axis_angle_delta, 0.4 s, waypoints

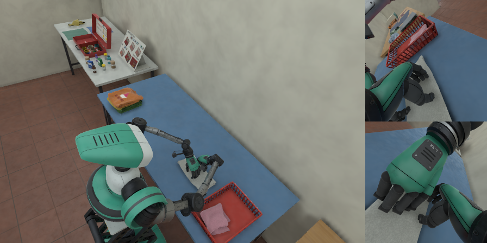R 573 7 38, 1 -1 -100, -1 100 -1, 44, tips 15 17 124, 21 76 125, 4 76 125, -13 77 122, -28 79 110. L 478 7 37, 0 2 -100, 0 100 2, 44, tips 15 -17 125, 21 -76 125, 4 -77 125, -13 -77 122, -27 -79 109. Base. Camera -141 -636 1395, 44 56 -70, 83 -56 7

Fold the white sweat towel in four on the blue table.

right position: 0.0 0.0 -1.4; thumb: 0.0 0.0 0.0; index: 0.0 0.0 0.0; middle: 0.0 0.0 0.0; ring: 0.0 0.0 0.0; little: 0.0 0.0 0.0
left position: 0.1 0.0 -1.5; rotation: 0.05 -0.96 0.26 0.1; gripper: 4.4; thumb: 0.0 0.0 0.0; index: 0.0 0.0 0.0; middle: 0.0 0.1 0.0; ring: 0.0 0.0 0.0; little: 0.0 0.0 0.0
base: 0.0 0.0 0.0
